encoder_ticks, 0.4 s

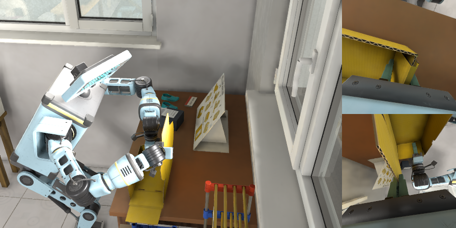R joints 115 61 -60 88 130 -79 -58, 558 -269 233, 10 82 -56, -99 8 -7, 3. L joints 128 1 -97 85 94 -84 -99, 479 -71 29, 0 0 -100, 4 100 0, 28. Torso joints 297. Base. Camera 670 -1514 1253, -5 83 -55, 100 6 -1
3354,2745,1367,3050,3532,1153,1384,3,3500,2061,946,3015,3119,1097,924,28,297,0,0,2048

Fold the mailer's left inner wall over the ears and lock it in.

3347,2742,1361,3047,3531,1150,1383,0,3498,2051,941,3001,3120,1089,927,35,297,0,0,2048
